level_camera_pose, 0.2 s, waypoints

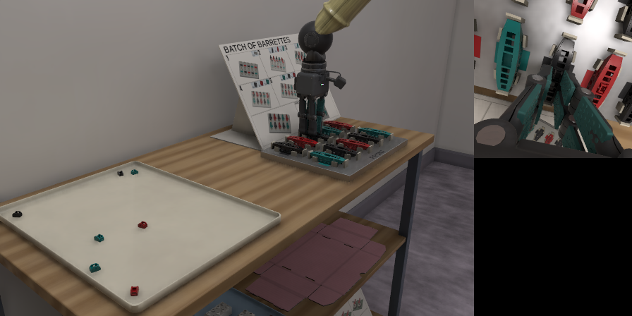R 196 357 1181, 0 100 0, -65 0 -76, 15. Base. Camera 411, 0 35 93, 100 1 0
R549589545500600500435500424015 B500500500

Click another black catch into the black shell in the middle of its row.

R549588545499600500435500424024
